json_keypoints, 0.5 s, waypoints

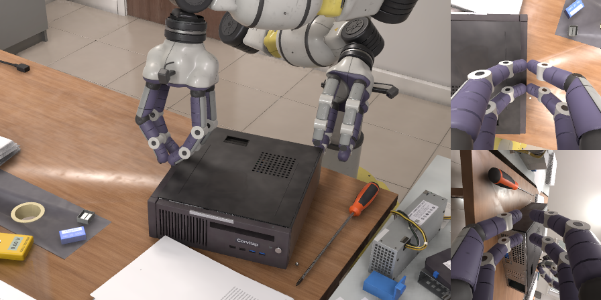R 738 340 98, 88 29 -37, 35 12 93, 14, tips 29 -20 235, 29 20 234, -29 20 234, -29 -20 234. L 1009 112 124, 26 9 -96, 33 -95 0, 0, tips 29 14 234, 29 -10 234, -29 -10 233, -29 12 234. Camera 1924 924 930, -67 -50 -55, -61 79 2
{"right": {"points": [632.3, 304.5, 142.5, 731.9, 337.5, 81.9, 744.0, 341.7, 113.5], "thumb": [29.4, -19.9, 234.6], "index": [29.5, 19.8, 234.2], "middle": [-29.5, 19.9, 234.4], "ring": [-29.5, -19.9, 234.3]}, "left": {"points": [978.2, 101.6, 239.6, 1012.5, 102.7, 124.2, 1006.0, 121.6, 124.2], "thumb": [29.1, 13.7, 233.6], "index": [29.5, -9.6, 233.9], "middle": [-29.5, -10.4, 232.7], "ring": [-29.5, 12.4, 233.5]}}

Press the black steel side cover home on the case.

{"right": {"points": [634.4, 303.2, 141.8, 734.2, 337.1, 82.1, 745.9, 341.2, 113.4], "thumb": [29.4, -19.8, 234.6], "index": [29.5, 19.4, 234.1], "middle": [-29.5, 20.4, 234.5], "ring": [-29.5, -18.9, 235.3]}, "left": {"points": [981.5, 94.5, 237.7, 1015.7, 95.0, 122.2, 1009.3, 114.1, 122.1], "thumb": [29.1, 12.9, 233.3], "index": [29.5, -7.8, 233.0], "middle": [-29.5, -11.6, 233.4], "ring": [-29.5, 10.0, 232.3]}}
